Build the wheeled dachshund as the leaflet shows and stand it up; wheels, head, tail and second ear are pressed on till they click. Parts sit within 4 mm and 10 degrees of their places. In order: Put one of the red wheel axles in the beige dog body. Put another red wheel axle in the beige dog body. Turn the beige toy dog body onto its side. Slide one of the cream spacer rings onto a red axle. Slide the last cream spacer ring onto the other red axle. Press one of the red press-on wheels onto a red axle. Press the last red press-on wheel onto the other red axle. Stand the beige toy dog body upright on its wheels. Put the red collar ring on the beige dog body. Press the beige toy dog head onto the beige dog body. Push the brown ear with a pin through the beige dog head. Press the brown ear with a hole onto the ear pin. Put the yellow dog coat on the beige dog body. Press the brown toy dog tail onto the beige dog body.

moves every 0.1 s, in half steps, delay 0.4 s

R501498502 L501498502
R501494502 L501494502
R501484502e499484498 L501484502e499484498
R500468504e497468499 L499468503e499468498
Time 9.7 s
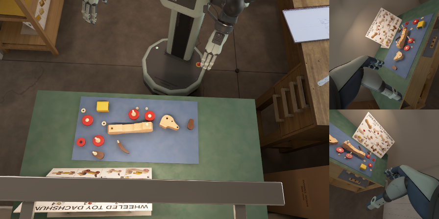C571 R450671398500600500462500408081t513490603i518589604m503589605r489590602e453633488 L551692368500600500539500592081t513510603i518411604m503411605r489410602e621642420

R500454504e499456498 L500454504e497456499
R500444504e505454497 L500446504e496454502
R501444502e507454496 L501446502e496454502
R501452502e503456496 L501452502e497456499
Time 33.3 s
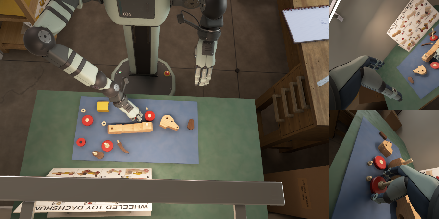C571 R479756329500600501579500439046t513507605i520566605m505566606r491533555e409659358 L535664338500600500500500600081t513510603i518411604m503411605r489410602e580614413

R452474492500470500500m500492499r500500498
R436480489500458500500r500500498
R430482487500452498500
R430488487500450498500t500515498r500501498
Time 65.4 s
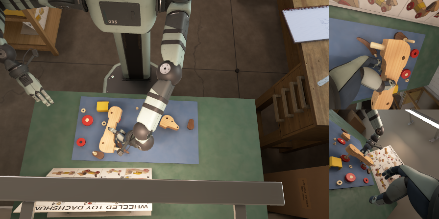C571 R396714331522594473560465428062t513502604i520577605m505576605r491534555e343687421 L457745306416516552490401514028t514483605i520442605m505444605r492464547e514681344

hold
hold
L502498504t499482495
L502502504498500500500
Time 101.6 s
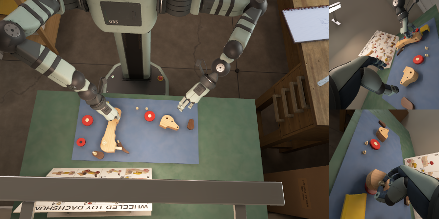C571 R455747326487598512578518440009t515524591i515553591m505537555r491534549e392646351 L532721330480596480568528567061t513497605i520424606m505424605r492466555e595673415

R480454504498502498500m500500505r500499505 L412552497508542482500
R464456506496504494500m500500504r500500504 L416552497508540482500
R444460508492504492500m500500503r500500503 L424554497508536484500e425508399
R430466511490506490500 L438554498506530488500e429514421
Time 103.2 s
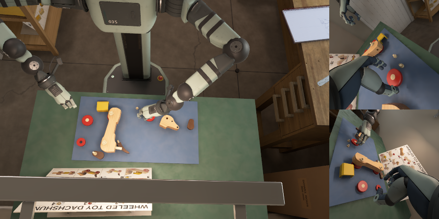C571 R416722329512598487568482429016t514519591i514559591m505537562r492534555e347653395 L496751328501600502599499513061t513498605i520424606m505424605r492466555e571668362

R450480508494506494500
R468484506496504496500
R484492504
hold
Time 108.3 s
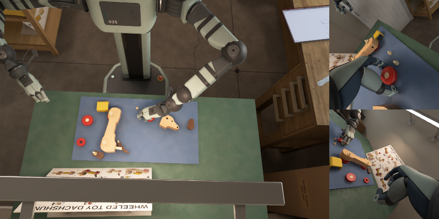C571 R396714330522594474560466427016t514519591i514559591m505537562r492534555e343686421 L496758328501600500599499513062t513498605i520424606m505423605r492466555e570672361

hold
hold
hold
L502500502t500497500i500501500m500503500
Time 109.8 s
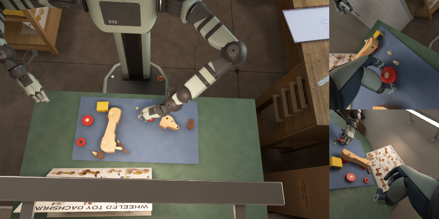C571 R396714330522594474560466427016t514519591i514559591m505537562r492534555e343686421 L497758328501600500599499513048t513490605i520429606m505431605r492466555e570672361

L488464492t500498500i500500499m500501500
L468462480t501489499i500503499m500505499r500500499
L448466466t502481497i499506499m500508498r500500497
L432466453t502479497i499510499m500509498
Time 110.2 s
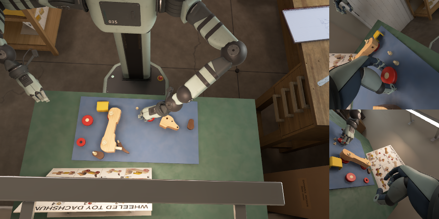C571 R396714330522594474560466427016t514519591i514559591m505537562r492534555e343686421 L497757328501600500599499513048t512492605i520432606m505431605r492466555e570671361

L422464445500500498500t501481497m500509498
L418462445t501480497i499512499m500511498r500500498
L420460447r500500498e418492463
L422460447r500500498
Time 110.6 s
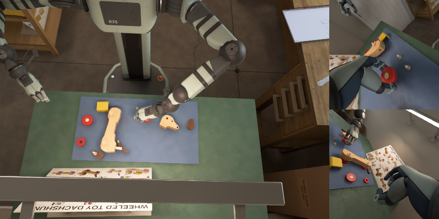C571 R396714330522594474560466427016t514519591i514559591m505537562r492534555e343686421 L491751324501600500599499513044t513489604i520433605m505432605r492466554e566668358

L422462447
L420460443t501479496r500500498
L424464447498500500500
L428472451
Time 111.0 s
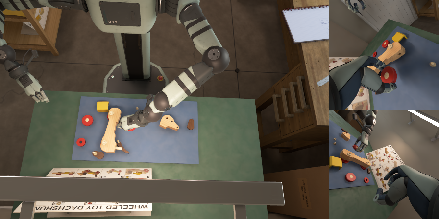C571 R396714330522594474560466427016t514519591i514559591m505537562r492534555e343686421 L474743312502600501599498513043t513489604i520434605m505433605r492466551e549664349

L444488460r500499498
L470514478
L494526494
L504520502
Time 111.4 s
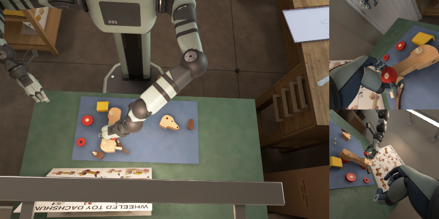C571 R396714330522594474560466427016t514519591i514559591m505537562r492534555e343687421 L457736300502600501599498513043t513489604i520434606m505433605r492466549e529662344

Li499511498r500499499
L502498504498500500500
hold
L502498502
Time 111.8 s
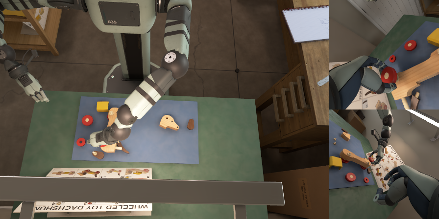C571 R396714330522594474560466427016t514519591i514559591m505537562r492534555e343686421 L449738294502600501599498513043t513489604i520434606m505433605r492465548e517665343

L504500502
L504506502500500502500
L502510504
L502510504498500502500
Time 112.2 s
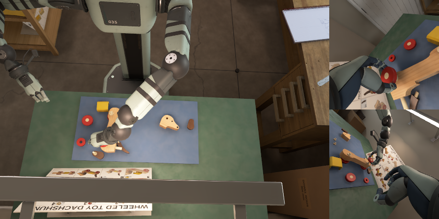C571 R396714330522594474560466427016t514519591i514559591m505537562r492534555e343687421 L449738294502600500599498513043t512489604i520434605m505433605r492464547e518665343

L500510504
L502510504
L502510504
L502510502
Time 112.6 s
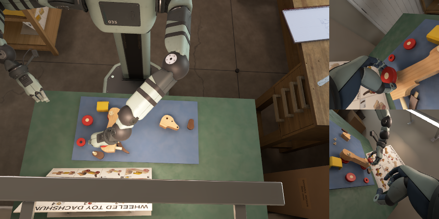C571 R396714330522594474560466427016t514519591i514559591m505537562r492534555e343686421 L449740294501600500599499513043t512489604i520434605m505433605r492464547e518666343

L502510502
L502512502
L502510502
L502510504
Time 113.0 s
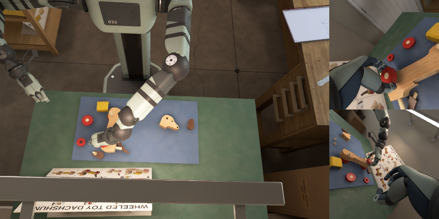C571 R396714330522594474560466427016t514519591i514559591m505537562r492534555e343686421 L449742294501600499599500513043t512489604i520434605m505433605r492464547e518667343

L502510504
hold
hold
L504500504
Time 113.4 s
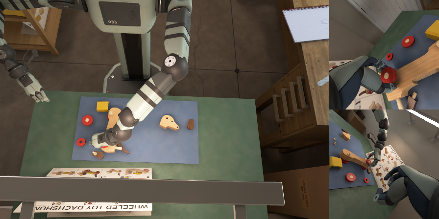C571 R396714330522594474560466427016t514519591i514559591m505537562r492534555e343686421 L449744294500600499599500513043t512489604i520434605m505433605r492464547e517669343

L504492504
L502492502
hold
L502494504
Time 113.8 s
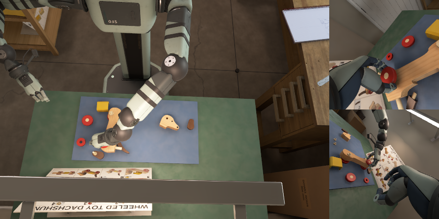C571 R396714330522594474560466427016t514519591i514559591m505537562r492534555e343686421 L449744294500600499599500513043t512489604i520434605m505434605r492464547e517669343

hold
hold
hold
L502498502
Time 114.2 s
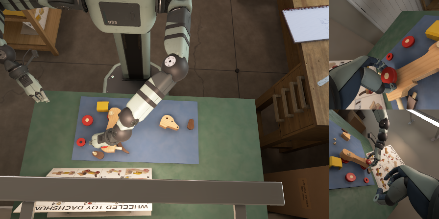C571 R396714330522594474560466427016t514519591i514559591m505537562r492534555e343686421 L449744294501600499599499513043t512489604i520434605m505433605r492464547e517668343

L502500502
hold
hold
hold
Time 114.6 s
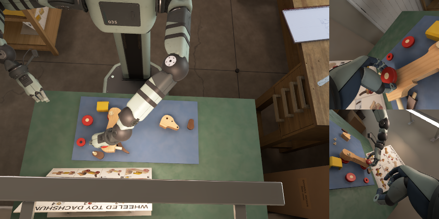C571 R396714330522594474560466427016t514519591i514559591m505537562r492534555e343687421 L449743294500600499599500513043t512489604i520434605m505433605r492464547e518668343

hold
hold
L502496504
Lt503478496r500499500
L504496504
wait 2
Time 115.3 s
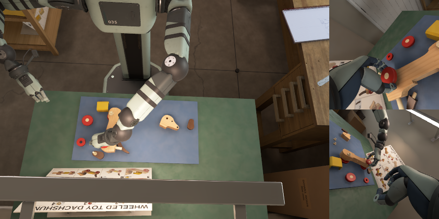C571 R396714330522594474560466427016t514519591i514559591m505537562r492534555e343687421 L449744294500600499599500513043t512489604i520434605m505433605r492464547e518668343

Ri500501501
Rt501498503i500504505m500500504
Rt501491510i501513512m499504519
Rt501479513i502522512m499524537
Rt501475510i505524508m499544538
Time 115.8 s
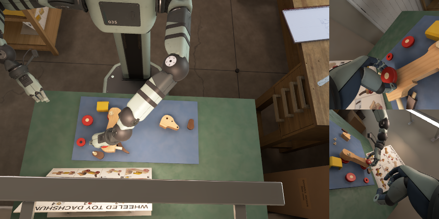C571 R396714330522594474560466427016t514519591i514559591m505537562r492534555e343687421 L449744294500600499599500513043t513489604i520434605m505434605r492464547e518668343

Rt500480504i504514503m500545524
Rt498490499i504505500m502534507
Rt498495498i502502499
Rt498498499
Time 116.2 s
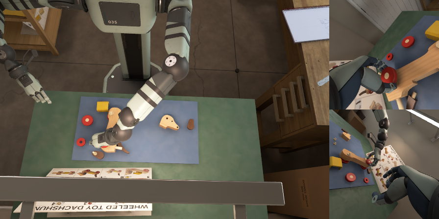C571 R396714330522594474560466427043t515506602i515577604m504546590r492534555e343687421 L449744294500600499599500513043t513489604i520434605m505434605r492464547e518668343

Rt499498500
Rm500501500
R508504500500498502500t500509501i500493501m500496500 Lt500488498i499506499m500505499
R520514496502494504500i500491501m500492500 Lt500499500i500501500m500501500
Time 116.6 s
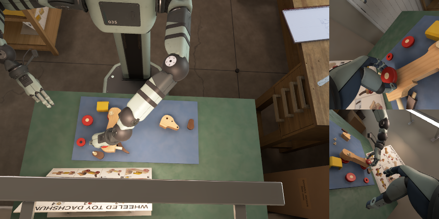C571 R396714330522594474560466427081t513491603i519587605m505588605r492534555e343687421 L449744294500600499599500513043t513489604i520434605m505434605r492464547e518668343

R536530490506488508500t500508501i500491501m500489500 Lt500501500i500499500m500499500
R550546486508482512500t500506500i500493500m500494500
R558558482510478516500m500495500 Lt501500500i500499500m500499500
R564564477512472518500t500506500i500497500m500499500e533360368 Li500499500m500499500
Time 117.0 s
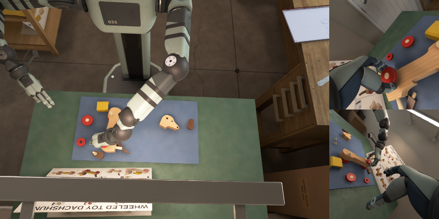C571 R397715330522594475561467428080t513494604i520585605m506587605r492534555e343686421 L449744294501600499599500513044t513490604i520434605m505433605r492464547e518668343

R572570475514468520500t500501500i500499500m500498500e559398346 L504488502t500504500i500495500m500495500
R578572473514466520500 L504470504t500508500i500492500m500492500r500501504
R576570475512468518500 L514458508500498502500t499507500i500492500r500503505e520484502
R566568481510472516500 L536462518498494504500t499504500r500502506
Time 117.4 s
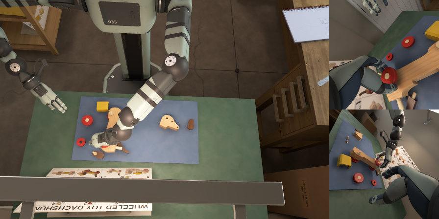C571 R406725326515597484573478435063t513502604i520577605m506578605r492534555e342666408 L449743294501600499599500513047t513492604i520432605m505432605r492464547e518668343

R550562488508478512500i500501500 L556468528498490504500r500501505
R528550496504486506500 L570474531498488506500r500500504
R508534502502494502500 L572480533498486506500t500499500
R498516504 L572484533498484506500
